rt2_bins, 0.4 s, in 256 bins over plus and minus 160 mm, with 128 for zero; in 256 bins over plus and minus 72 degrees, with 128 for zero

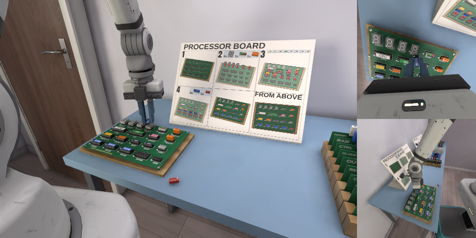R 498 -6 67, 0 0 -100, 11 -99 0, 14. Base. Camera -12 -221 324, 88 20 -44, 19 -98 -6

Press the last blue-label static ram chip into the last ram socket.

0 74 117 128 128 128 193 239 128 128 128
